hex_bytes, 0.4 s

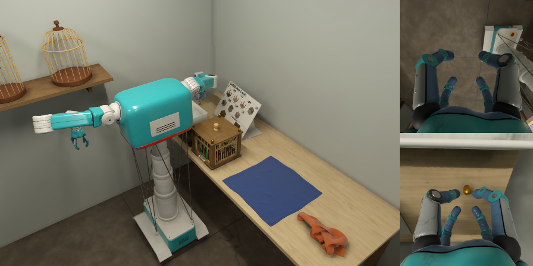R -29 1296 2275, 0 100 1, 20 -1 98, 34, tips 0 -24 123, 23 0 123, 0 24 123, -24 0 123. L -790 1191 1531, -1 100 -1, 21 1 98, 60, tips 0 37 123, 36 0 123, 0 -36 123, -37 0 123. Base. Camera 1353, -1 59 81, 100 2 0

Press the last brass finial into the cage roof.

80C80682B800800800BA0800800800800800800800800800800800800800800800800800800857800800800800800800800800800800800800800800800
